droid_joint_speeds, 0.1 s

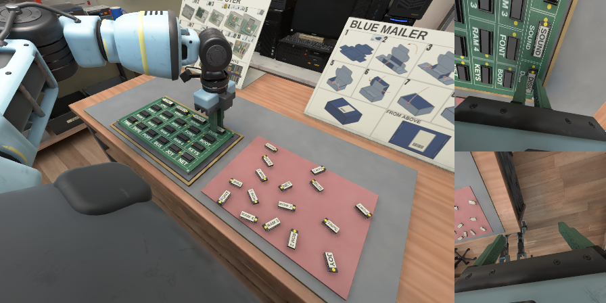R joints 152 57 -86 102 -65 115 -128, 435 -317 284, 0 0 -100, 0 -100 0, 110. L joints 140 58 -115 99 99 -82 128, 519 359 48, 0 1 -100, 100 1 0, 15. Torso joints 368. Base. Head 39 46. Camera 189 50 410, 53 44 -73, 63 -77 0

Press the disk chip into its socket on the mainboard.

[-0.01, -0.02, -0.01, -0.03, -0.01, 0.00, -0.01, 0.00, -0.10, -0.02, -0.01, -0.03, -0.05, 0.08, 0.00, 0.93, -0.001, 0.000, 0.000, 0.00, 0.00, 0.00]
